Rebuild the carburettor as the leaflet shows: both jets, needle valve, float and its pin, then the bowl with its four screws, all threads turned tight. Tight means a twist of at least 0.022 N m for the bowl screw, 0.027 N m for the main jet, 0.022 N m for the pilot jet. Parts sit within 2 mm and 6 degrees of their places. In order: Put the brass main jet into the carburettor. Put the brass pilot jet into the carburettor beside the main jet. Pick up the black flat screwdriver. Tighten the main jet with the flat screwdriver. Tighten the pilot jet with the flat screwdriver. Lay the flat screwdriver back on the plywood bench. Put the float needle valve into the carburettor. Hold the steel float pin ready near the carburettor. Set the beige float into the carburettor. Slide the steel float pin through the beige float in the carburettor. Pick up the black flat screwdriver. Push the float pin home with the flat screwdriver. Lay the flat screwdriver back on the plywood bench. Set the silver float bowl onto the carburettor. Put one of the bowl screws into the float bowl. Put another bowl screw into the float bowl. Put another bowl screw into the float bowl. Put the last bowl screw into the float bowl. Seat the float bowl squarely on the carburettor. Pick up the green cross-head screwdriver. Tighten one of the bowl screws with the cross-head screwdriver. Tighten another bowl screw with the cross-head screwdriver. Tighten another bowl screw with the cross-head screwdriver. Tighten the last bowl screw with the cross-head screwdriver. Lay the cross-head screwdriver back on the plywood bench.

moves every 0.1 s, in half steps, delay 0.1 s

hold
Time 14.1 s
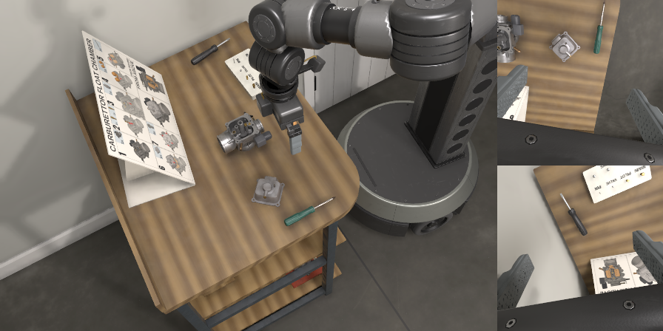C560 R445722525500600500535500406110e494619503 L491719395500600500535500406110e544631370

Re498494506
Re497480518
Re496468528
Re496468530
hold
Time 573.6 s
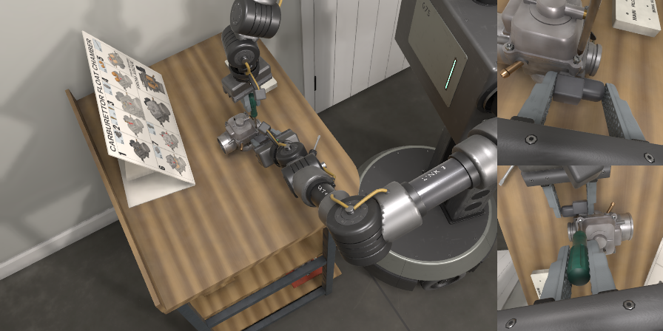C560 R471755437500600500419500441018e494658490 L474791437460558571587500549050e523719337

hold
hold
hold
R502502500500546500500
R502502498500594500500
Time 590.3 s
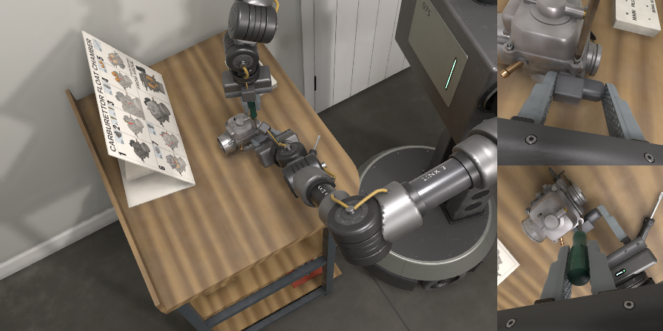C560 R470757437500600501600500497018e487669493 L474791437460558571587500549050e523719336

R498504500498620502500e499500506
R498504500498582502500
R498504500496536499500
hold
hold
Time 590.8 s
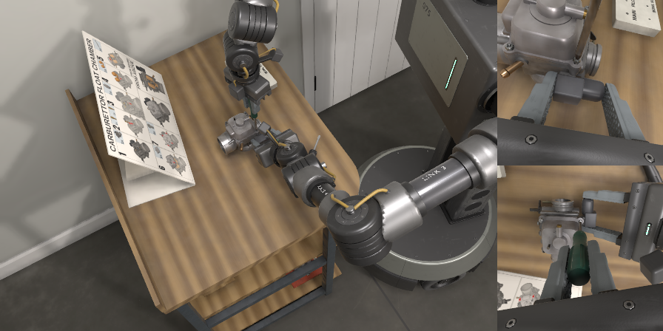C560 R470757437500600501569501428018e488669493 L474791437460558571587500549050e523719337

R498498498
R498492498
R498490498
R500490498498492502500
R502496500500454500500e509484496
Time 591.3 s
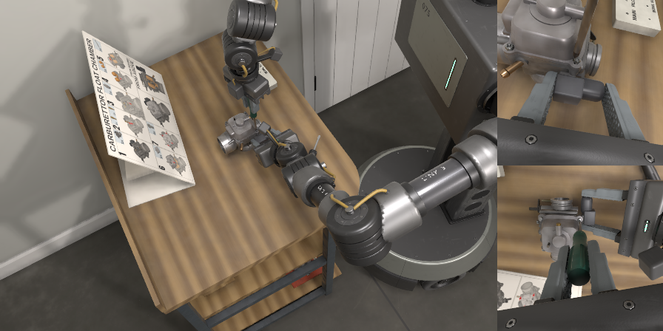C560 R470756437500600500570500428018e488669494 L474791437460558571587500549050e523719337

R502498500502408500500
R502498500502380500500
R502498500500374500500
R502500502500374500500
R502500500500372500500
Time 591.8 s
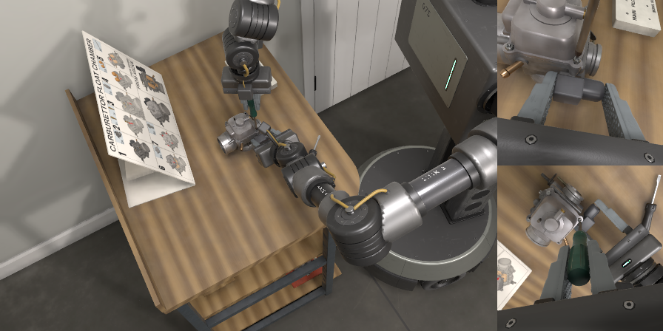C560 R471755437500600500599500511018e490664492 L474791437460558571587500549050e523719336

R502498500500372500500
R502500500500374500500
R500498500500372500500e518472491
R502500502500372500500e512480492
R502498502500374500500
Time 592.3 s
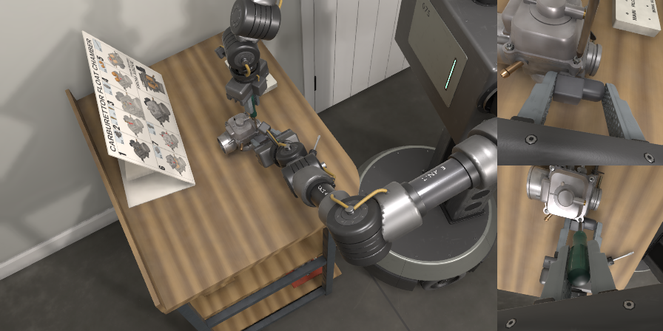C560 R471755437500600500537500593018e494658490 L474791437460558571587500549050e523719337

R502500502500374500500e500500502
R500500500500374500500
R500500502500374500500e497506506
R500498500500372500500
R500498502500374500500e497504506
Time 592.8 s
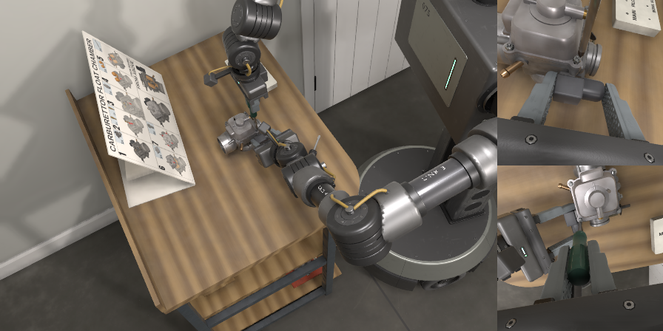C560 R471755437500600500437500578018e494658490 L474791437460558571587500549050e523719336

R500498500500372500500
R498500502500374500500e495504505
R498500500500374500500
R498500502500374500500e498502502
R500500500500372500500e500502500
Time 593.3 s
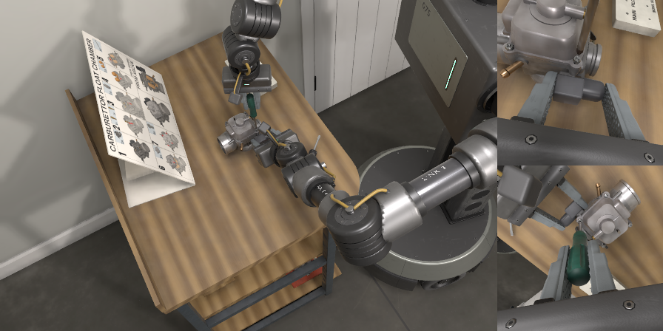C560 R471755437500600500400500492018e494658490 L474791437460558571587500549050e523719337

R500500500500382500500
R500500500500420500500
R500498500500464500500
hold
R500500500
